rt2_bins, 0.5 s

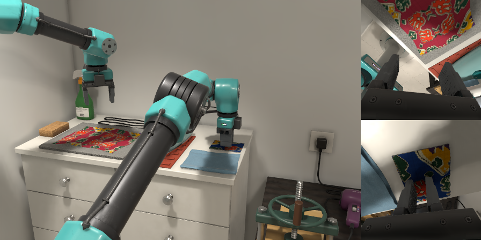R 829 -127 26, 10 2 -100, 97 21 10, 20. L 598 248 183, 0 0 -100, 80 -60 0, 73. Camera -234 -588 485, 81 50 -31, 52 -85 -1

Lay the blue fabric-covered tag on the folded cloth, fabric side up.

0 134 129 132 126 141 128 26 128 128 128 128 128 128 56
